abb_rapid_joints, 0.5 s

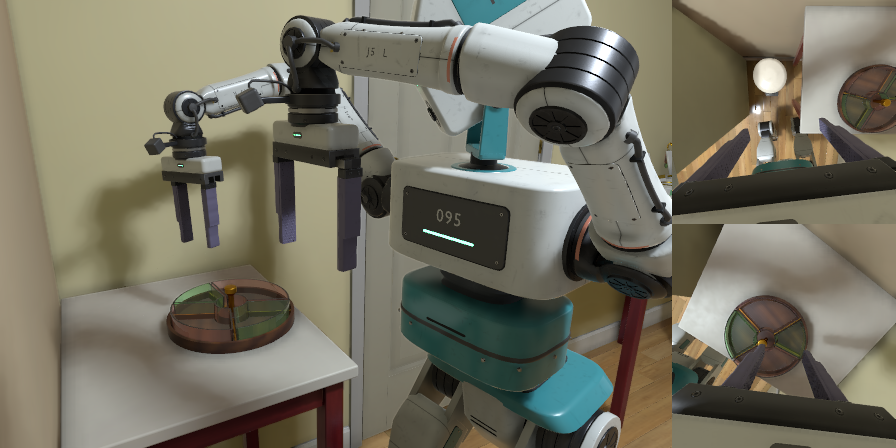R joints -4 139 -5 98 -39 77 164, 379 -441 175, -2 4 -100, 30 -95 -5, 70. L joints 133 2 -95 77 132 -97 75, 369 -48 261, 0 0 -100, 0 -100 0, 128. Torso joints 216. Base. Camera 724 454 471, -59 -76 -28, -79 61 0
T_ROB_R: MoveAbsJ [-4.4,138.9,-5.1,97.9,-39.1,77.2,163.7], vmax, fine, tool0;
T_ROB_R: g_MoveTo 69.6;
T_ROB_L: MoveAbsJ [132.7,2.3,-94.8,76.6,132.3,-97.2,75.1], vmax, fine, tool0;
T_ROB_L: g_MoveTo 128.0;
Set_torso [215.6];
Set_base [0.0,0.0,0.0];

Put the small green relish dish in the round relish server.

Stop;
